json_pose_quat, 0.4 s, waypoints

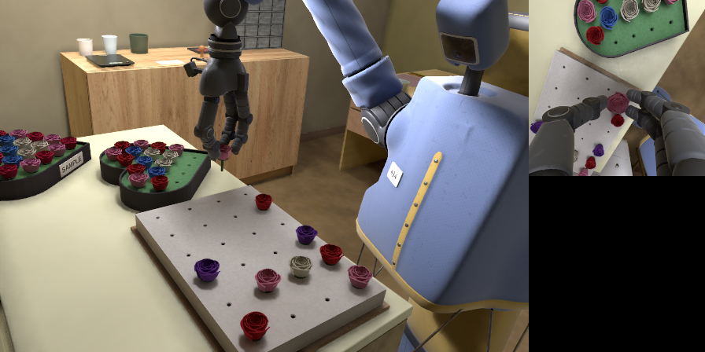R 590 -30 933, -1 -1 -100, -73 -69 1, 27, tips 0 -25 177, 15 25 178, -15 25 178. Base. Camera 750 730 1256, -28 -85 -44, -96 28 8
{"arm": {"position": [0.590, -0.030, 0.933], "rotation": [0.007, 0.919, -0.395, -0.002], "gripper": 0.027, "thumb": [0.000, -0.025, 0.177], "index": [0.015, 0.025, 0.178], "middle": [-0.015, 0.025, 0.178]}, "base": [0.000, 0.000, 0.000]}

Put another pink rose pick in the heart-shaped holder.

{"arm": {"position": [0.634, -0.184, 0.916], "rotation": [0.011, 0.940, -0.341, 0.002], "gripper": 0.013, "thumb": [0.000, -0.018, 0.174], "index": [0.015, 0.019, 0.176], "middle": [-0.015, 0.019, 0.177]}}
